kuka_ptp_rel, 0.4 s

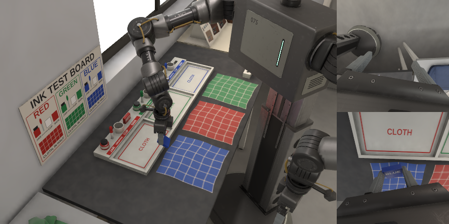R joints 78 21 -111 99 -66 -15 27, 454 -154 112, 0 0 -100, -63 -77 0, 49. L joints 101 67 -126 135 -68 -15 -97, 329 402 221, 0 0 -100, 94 33 0, 110. Torso joints 877. Base. Camera 912 693 1075, -38 -66 -65, -87 50 0

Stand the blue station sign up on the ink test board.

R: PTP_REL {A1 0.01, A2 -0.11, A3 -0.02, A4 0.08, A5 -0.17, A6 -0.23, A7 0.48}
R: GRIP(40.4)
L: PTP_REL {A1 -0.11, A2 0.02, A3 0.07, A4 -0.33, A5 0.14, A6 0.14, A7 -0.34}
SET_base({forward -33.6, left 3.5, turn_left -12.09})
